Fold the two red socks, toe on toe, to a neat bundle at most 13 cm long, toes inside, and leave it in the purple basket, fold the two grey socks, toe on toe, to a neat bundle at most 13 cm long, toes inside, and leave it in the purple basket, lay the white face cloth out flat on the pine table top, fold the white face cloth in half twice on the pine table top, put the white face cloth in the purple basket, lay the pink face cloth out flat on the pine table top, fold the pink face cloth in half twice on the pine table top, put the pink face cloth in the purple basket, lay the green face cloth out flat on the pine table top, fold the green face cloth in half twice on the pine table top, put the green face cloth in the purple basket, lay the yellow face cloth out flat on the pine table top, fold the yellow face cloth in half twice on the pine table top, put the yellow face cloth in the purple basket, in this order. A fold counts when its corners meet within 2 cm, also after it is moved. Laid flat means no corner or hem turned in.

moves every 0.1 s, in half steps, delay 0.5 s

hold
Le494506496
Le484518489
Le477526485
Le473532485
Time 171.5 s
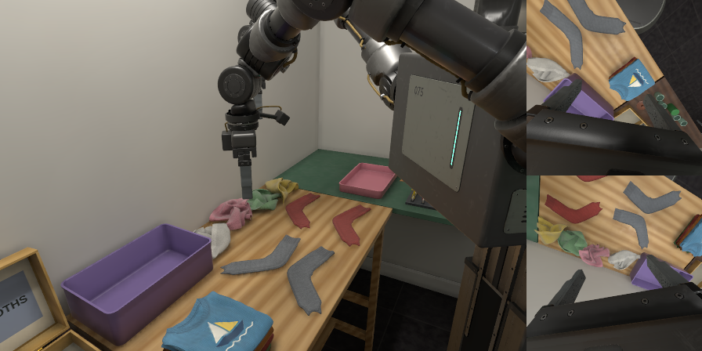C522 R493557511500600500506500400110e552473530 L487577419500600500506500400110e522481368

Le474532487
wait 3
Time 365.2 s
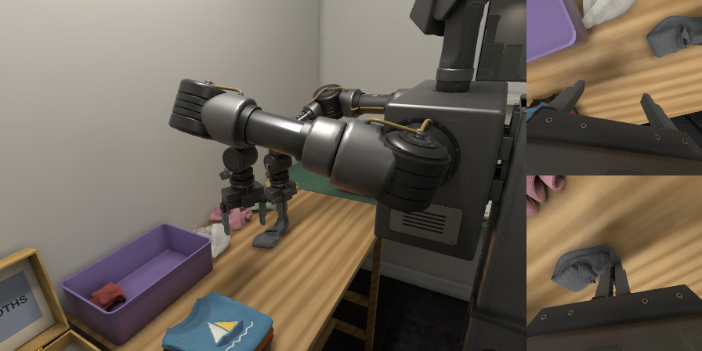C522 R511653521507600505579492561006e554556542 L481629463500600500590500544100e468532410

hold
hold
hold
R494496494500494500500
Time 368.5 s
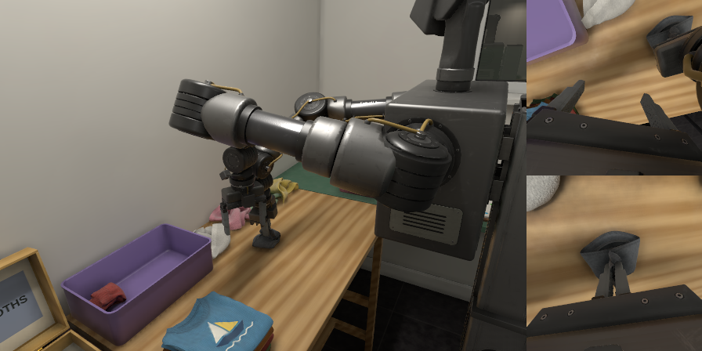C522 R496658502510597521543476587006e535557509 L481629463500600500590500544100e468532410

R494498488480502511500
R491500482480502511500
R489498476480500509500
R487498476480500509500
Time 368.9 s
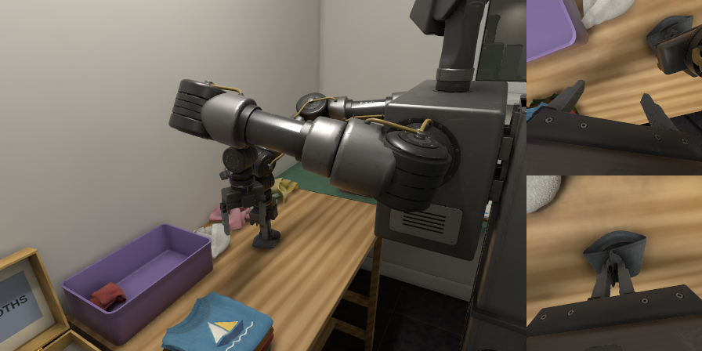C522 R496659501506599513545486588014e537558514 L481629463500600500590500544100e468532410

R487498474480500511500
R489498478482500509505
R493492484488500506500
R494484490494500502508
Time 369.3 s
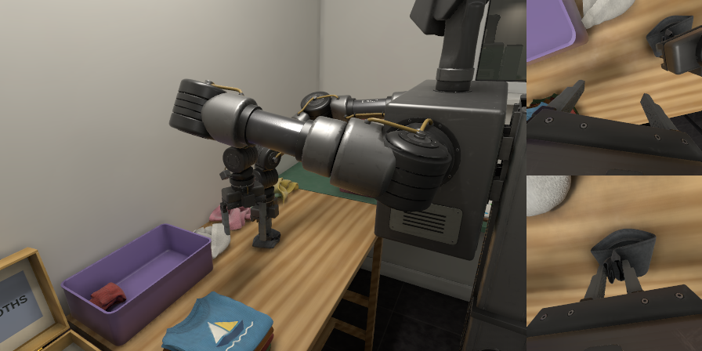C522 R495659499499600498546502589029e542559524 L481629463500600500590500544100e468532410

R496476492498500502500e496480502
R496472494500500500503
R498474496
R498478496
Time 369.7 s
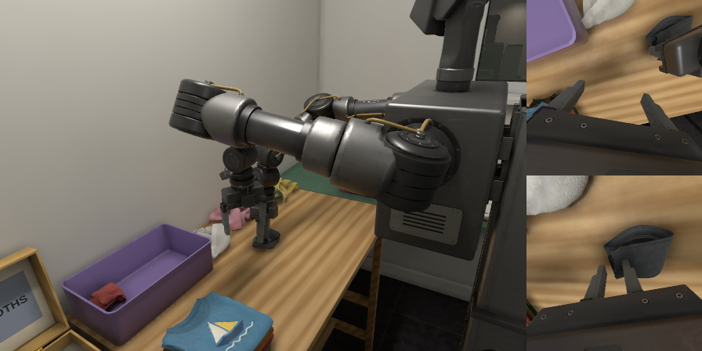C522 R492659494493599486546516588030e545561529 L481629463500600500590500544100e468532410

R500488498
hold
hold
hold
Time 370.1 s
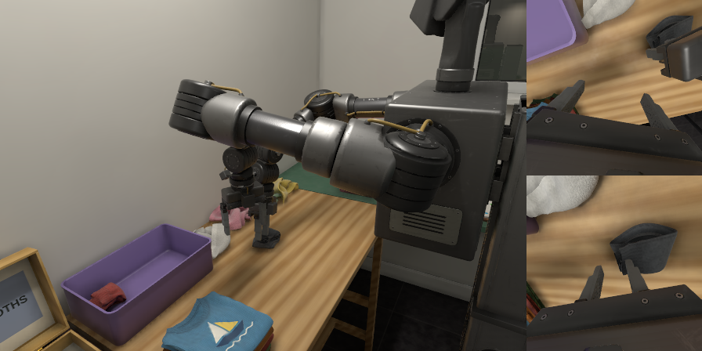C522 R491654492492598485546517587040e545558530 L481629463500600500590500544100e468532410

R512490510504502498505 L500502502500508500500
R525482521508506496510 L500504504500514500500
R537472531512508494500 L500504506500518500500
R545468536512508492511 L498504508500518500503
R549462540510508492500 L498506510500520500500
